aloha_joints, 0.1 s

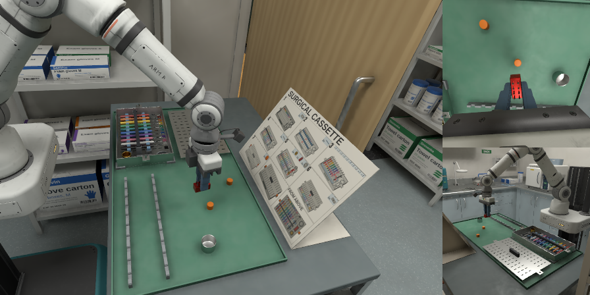R joints 21 35 95 0 49 -29, 590 -203 110, 0 0 -100, 14 -99 0, 19. Torso joints 533. Base. Camera 435 -720 640, 29 75 -60, 95 -29 10
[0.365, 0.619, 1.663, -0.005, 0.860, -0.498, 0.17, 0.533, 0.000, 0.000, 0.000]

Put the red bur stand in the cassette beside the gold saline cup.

[0.297, 0.536, 1.813, -0.006, 0.793, -0.403, 0.00, 0.533, 0.000, 0.000, 0.000]
